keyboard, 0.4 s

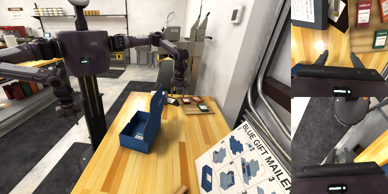R -413 502 638, 0 100 0, 83 0 56, 30. L 233 462 922, 0 100 0, 99 0 -12, 72. Base. Camera 596, 0 46 89, 100 0 0

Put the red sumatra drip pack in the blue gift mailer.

L> d81 f14 w74 q6
